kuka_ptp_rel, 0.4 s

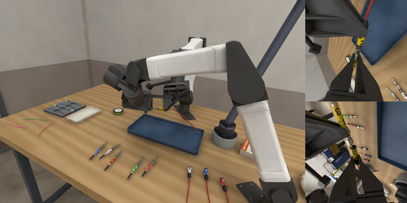R joints 50 -30 134 30 74 -90, 262 -53 157, 23 71 -67, -46 -53 -72, 11. L joints 38 29 76 53 44 25, 316 -71 152, -24 -73 -64, 27 59 -77, 8. Camera 446 488 426, -22 -89 -40, -98 21 5

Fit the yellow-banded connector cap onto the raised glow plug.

R: PTP_REL {A1 2.25, A2 0.02, A3 0.46, A4 -0.59, A5 3.09, A6 -0.75}
R: GRIP(0.5)
L: PTP_REL {A1 -0.04, A2 0.00, A3 0.00, A4 0.84, A5 0.00, A6 -0.64}
L: GRIP(0.0)
